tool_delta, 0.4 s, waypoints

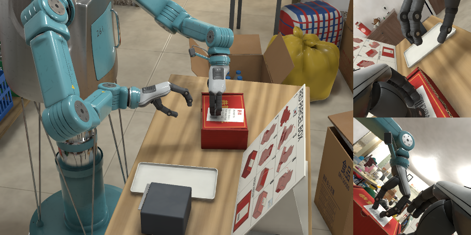R 12 887 1390, 70 70 9, 70 -71 9, 42, tips 15 18 124, 21 75 126, 4 75 125. L 117 930 1448, 0 100 2, 0 -2 100, 14, tips 15 -33 124, 21 -61 125, 4 -61 126. Base. Camera 1020, 0 55 83, 100 0 0

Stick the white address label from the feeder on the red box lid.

R500500500500500500499t500500500i500500500m500500500 L486498498500500500493t500497500i500504500m500503500 B500500500
